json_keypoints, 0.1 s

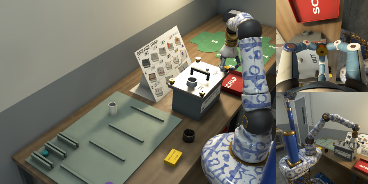R 362 -415 179, -1 0 -100, -80 60 1, 26, tips 0 -21 132, 19 11 132, -17 10 132. Base. Camera -135 978 1057, 50 -64 -59, -79 -61 -1
{"arm": {"points": [362.9, -414.4, 299.0, 380.3, -428.5, 178.9, 343.4, -401.0, 179.2], "thumb": [0.0, -21.5, 131.6], "index": [18.6, 11.0, 132.2], "middle": [-17.1, 10.4, 131.7]}, "base": [0.0, 0.0, 0.000]}

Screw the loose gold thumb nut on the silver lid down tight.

{"arm": {"points": [363.9, -415.0, 299.3, 386.0, -421.9, 179.0, 339.5, -407.5, 179.5], "thumb": [0.0, -24.0, 131.1], "index": [20.0, 10.9, 131.2], "middle": [-18.6, 10.9, 130.7]}, "base": [0.1, 0.0, 0.000]}
